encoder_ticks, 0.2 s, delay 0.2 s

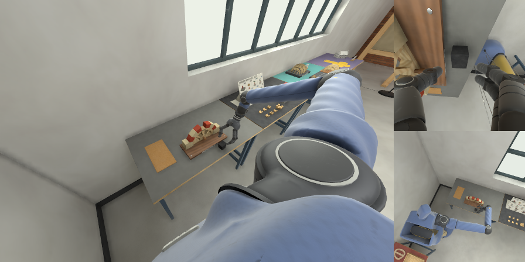R joints 74 87 -106 90 -55 30 -86, 499 -673 83, 1 53 -85, -100 0 -1, 75, tips 0 -50 177, 15 48 178, -15 48 178. Torso joints 895. Base. Head -40 45. Camera 116 -64 874, 54 -45 -72, -64 -76 0
2891,3039,839,3077,1418,2392,1069,75,0,-50,177,15,48,178,-15,48,178,895,0,0,2048,1592,2564

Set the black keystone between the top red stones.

2879,3031,836,3073,1433,2391,1070,66,0,-45,177,15,43,178,-15,43,178,895,0,0,2048,1592,2564
